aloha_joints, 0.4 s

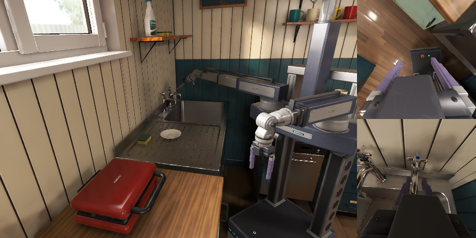R joints 89 188 197 40 -53 -58, 195 -1096 1078, 53 -59 -62, -72 -69 4, 29. L joints -7 5 14 0 -90 7, 465 118 988, 0 0 -100, 0 -100 0, 80. Torso joints 736. Camera 1139 614 1564, -45 -81 -38, -87 49 -4
[-0.122, 0.005, 0.014, -0.001, -1.571, 0.122, 1.00, 1.546, 0.188, 0.197, 0.696, -0.928, -1.005, 0.37, 0.736]

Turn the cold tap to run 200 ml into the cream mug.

[-0.122, 0.005, 0.014, -0.001, -1.571, 0.122, 1.00, 1.505, 0.206, 0.215, 0.672, -0.902, -0.977, 0.37, 0.736]
